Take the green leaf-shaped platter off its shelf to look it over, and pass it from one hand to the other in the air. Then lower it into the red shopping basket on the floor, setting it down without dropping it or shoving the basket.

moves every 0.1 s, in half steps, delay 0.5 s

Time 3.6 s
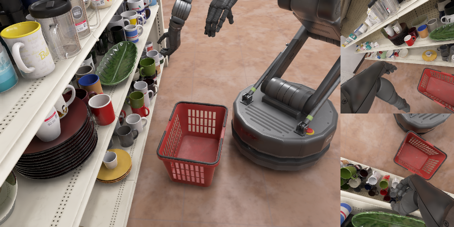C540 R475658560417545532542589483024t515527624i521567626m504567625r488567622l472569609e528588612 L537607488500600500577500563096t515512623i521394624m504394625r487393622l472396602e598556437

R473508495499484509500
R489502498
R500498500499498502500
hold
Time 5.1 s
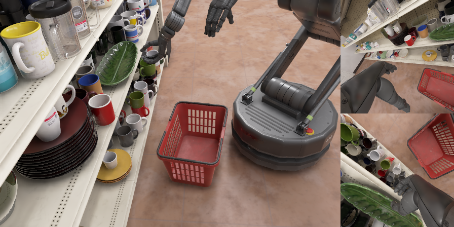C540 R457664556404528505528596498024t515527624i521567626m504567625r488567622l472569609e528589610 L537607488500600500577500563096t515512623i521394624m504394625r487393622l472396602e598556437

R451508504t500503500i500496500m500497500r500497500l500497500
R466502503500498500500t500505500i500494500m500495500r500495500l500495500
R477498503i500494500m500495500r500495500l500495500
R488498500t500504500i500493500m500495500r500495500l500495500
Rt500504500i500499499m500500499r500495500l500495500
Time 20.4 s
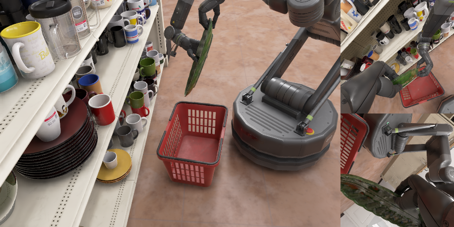C540 R521672543508508401597520510000t515545622i519558625m505560625r487560621l472556609e530594605 L532624529515599498598485486000t515462624i521449625m504448625r486449622l471450610e592581460

R502496504t500499500i500501500m500502500r500502500l500502500
R504498505t500493500i500504500m500505500r500505500l500507500
R505498515t499483500i501511500m500511500r500511500l499513500
R506498529t499476500i502518499m500517499r500515500l499515501 Li498524487r501508496
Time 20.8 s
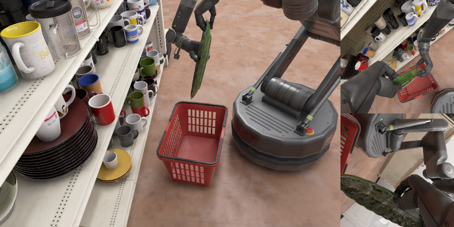C540 R523673543508509401598515509004t515542623i518561625m505562625r487562621l472557609e531596604 L531624529520598498597480486000t515462624i521448626m505448625r488449622l472451609e591578461

R508496549t500479501i503522499m499515500r500513500l500516501
R515494562t500488501i502510500m499507500r500508500l501512500 L498492499500502500500
R529482573i501499501m500500501r500503500l501507499 L487502490500506500500t503462478i498526487
R542470574 L473516479500514500500
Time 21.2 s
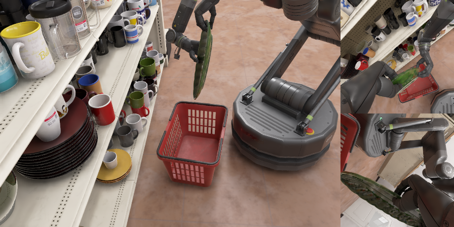C540 R523673544507508401599515509019t515534623i518568625m505568625r487568621l472565609e531596605 L531625529520598498597480487000t516461624i521446626m505448625r488451621l473452609e591579461

R544466563i500496500m500499500 L458538466500522500500
R539468544 L447552457501528498500
R525480521 L441560451501530498500
R511490509 L443560455501530498500
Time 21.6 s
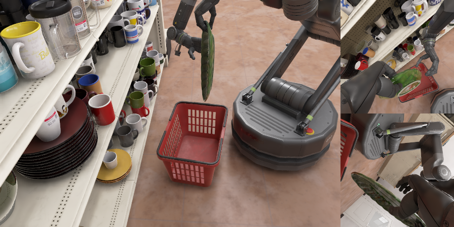C540 R524672554507508401599515508055t515514624i521585625m504582625r487581621l472581610e532595609 L531625529520598498597479486000t516460623i521446626m505448625r487452621l473452609e591579461

L454552464500524500500
L468538476500518500500t502463478i498527486
L484516488499510502500
R503496499
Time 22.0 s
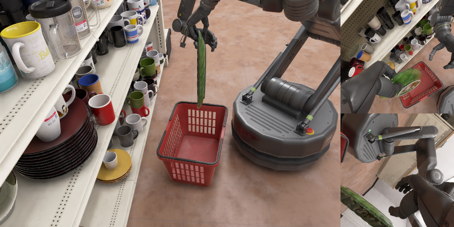C540 R532666565507509401599515508052t515513625i521580625m504580625r487581621l472583609e533585623 L520636521522597495592478469000t517460623i521446626m505448625r487452621l473452609e591580462

hold
hold
hold
hold
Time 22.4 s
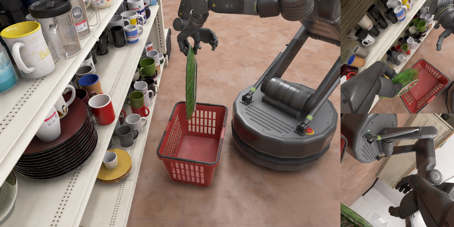C540 R532666565507508401599515508052t515513625i521580625m504580625r487581621l472583609e533585623 L513645515522597492587477457000t517460623i521446626m505448625r487452621l473452609e590581466

hold
R502498501
R501500503 Lt501463479r502507496
hold
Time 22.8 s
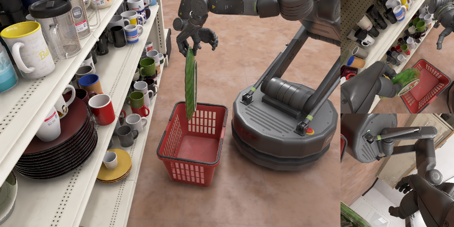C540 R532666565507508401599515508052t515513625i521580625m504580625r487581621l472583609e533585623 L513645515521597492587477457000t516460623i521446626m505448625r487452621l473452609e590581467

hold
hold
hold
R504504500 L502500501e499510506
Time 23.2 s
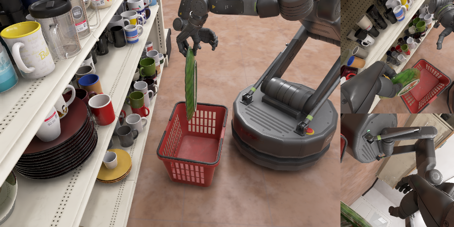C540 R532666566507508401599515508052t515513625i521580625m504580625r487581621l472583609e533585622 L513645515521597492587477457000t516460623i521446626m505448625r488452621l473452609e590581467

R504514500e500518500 L502512501e499530506
R504530500e502534504 L503528502e500554504
R503540499501500498500e503546506 L503538502501502498500e499570502
R502550501e502556504 L502548501t500463479r501506496e497578501
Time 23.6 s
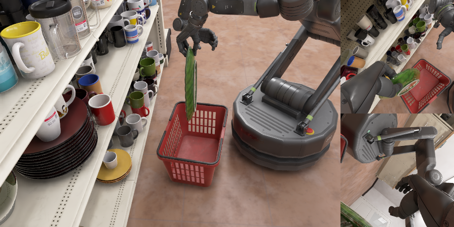C540 R532667566507508401599515508052t515513625i521580625m504580625r487581621l472583609e534585622 L513645515521597492587477457000t516460624i521446626m505448625r488452621l473452609e590581467

R503556502e502560501 L503554499e497580501
R503552502e499554502 L502546501e495576497
R504548500502500501500e496550502 L502542501e494572494
R502544501e495548504 L502538501500500500500r500505497e492570493
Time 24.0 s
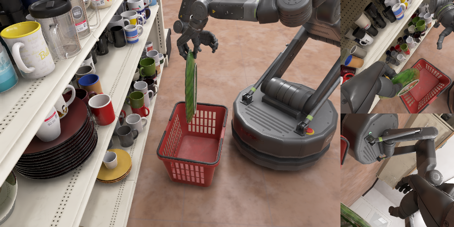C540 R533672566507509401599514509052t515513625i521580625m504580625r487581621l472583609e534591623 L513652515522597492587477456000t516460624i521446626m505448625r488452621l473452609e590590467

R502542501e494546503 L503540499e491570492
R503542499500500500500e494546503 L502538501e491570492
R503544499e492546502 L500538500e490570494
R503546499e492548502 L502540501e490572494
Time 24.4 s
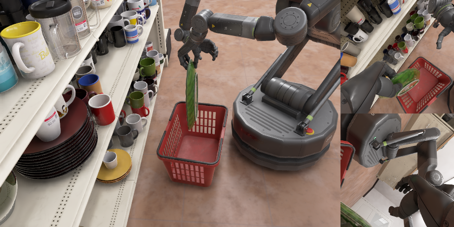C540 R533682566507509401599514509052t515513625i521580625m504580625r487581621l472583609e534600623 L513662515522597493587477456000t516460624i521446626m505448625r488451621l473452609e590603466

R502544501e490546501 L502540501e490574494
R501542498e489544503 L502538501e489572496
R500540500e489542503 L502534501e489572496
R502540501e489544503 L500534500e487572495
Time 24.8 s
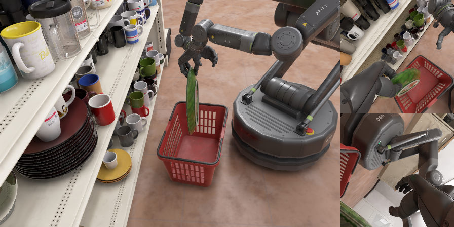C540 R533693566508510401599514509052t515513625i521580625m504580625r487581621l472583609e532611624 L514672515523597493587476456000t516460624i521446626m505448625r487451621l473452609e589621464

R502542501e490546501 L500536500e488576497
R501540498e487544502 L500534500e487576499
R499538497e487542502 L501530503499500502500t499464479r502506497e486578501
R499530497499500502500e484534504 L500524500e484576500
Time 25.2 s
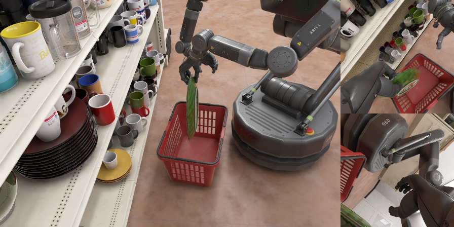C540 R533702566508510401599514509052t515513625i521580625m504580625r487581621l472583609e530619625 L514682515523597493587477456000t516460624i521446626m505448625r487451621l473452609e588636463

R498522499e484524504 L500512500e484566504
R499508497498500503500e492514502 L499500497499500502500r501505497e491542507
R498498499 L500488500498500503500
hold
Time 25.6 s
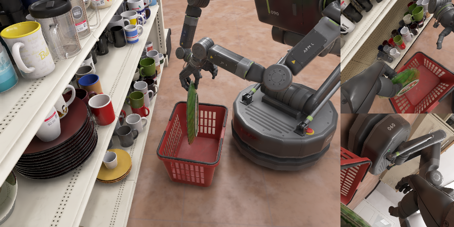C540 R533710566508510401599514509052t515513625i521580625m504580625r487581621l472583609e528627626 L513690515522597493587477456000t516460624i521446626m505448625r488451621l473452609e586651462

hold
R503500499 Li498527485r500504498l501501500
hold
L500498500
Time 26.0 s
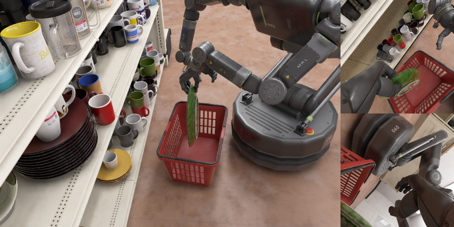C540 R532713566508509401598516509052t515513625i521580625m504580625r487581621l472583609e525629626 L513692514521597492587478456000t516460624i521446626m505448625r488451621l473452609e584661462

L492514502e493492496
L479536504501500503500e487486490
L466564506500502504500e479476485
L464580506501502505500e476472486
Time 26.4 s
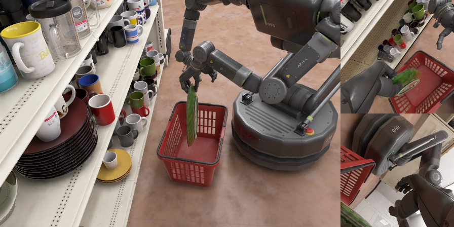C540 R532713566508509401598515509052t515513625i521580625m504580625r487581621l472583609e526629626 L513692515521597492587478456000t516460624i521446626m505448625r488450621l473452609e584661462

L477578503502502508500t499464479i498526486r501505497l502501499e482476483
L496566500503500511500e497488477
L514554496502500513500e509500473
L526546495503498515500e525516473
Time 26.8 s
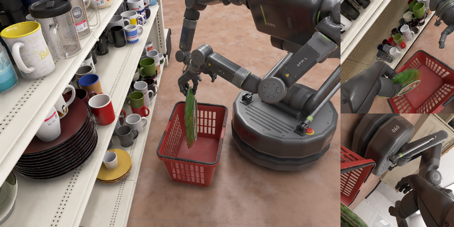C540 R532713566507509401598515509052t515513625i521580625m504580625r487581621l472583609e526629626 L509699516520598492587479456000t516460624i521446626m505448625r488450621l473452609e582658461

L541536494503498518500e543530470
L552528494505498519500e557540466
L561532492505498519500r501504498l501502499
L564540489502498520500e582554474
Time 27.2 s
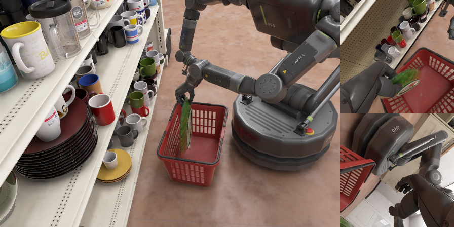C540 R532713566508509401598515509052t515513625i521580625m504580625r487581621l472583609e526629626 L507715516514599493588484455000t516460624i521446626m505448625r488450621l474452609e581656457

L566548486502498520500t506460476i498524488m500509494r500502499l499500500
L567554484500498519500
L565560480500498519500
L565564480500498519500
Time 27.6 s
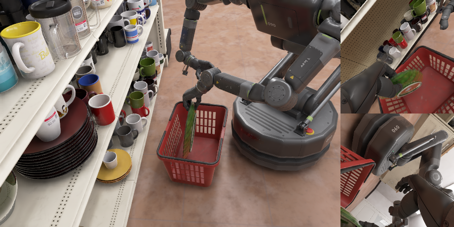C540 R533713566508509401598516509052t515513625i521580625m504580625r487581621l472583609e526629626 L513719515503600495590495456000t516461624i521447625m505449625r488451620l474451609e587660452

L564570478500498519500
L562572478500498519500
L558558481500498519500
L560532489502498520500
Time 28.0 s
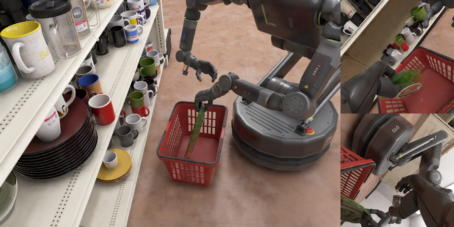C540 R533713566507509401598515509052t515513625i521580625m504580625r487581621l472583609e526630626 L525722515488599498589510456000t517462624i521448625m506450623r488451620l473452609e603668447

L562528490501498522500
L560524493502500520500
L551520493501502517500
L536514494502500513500
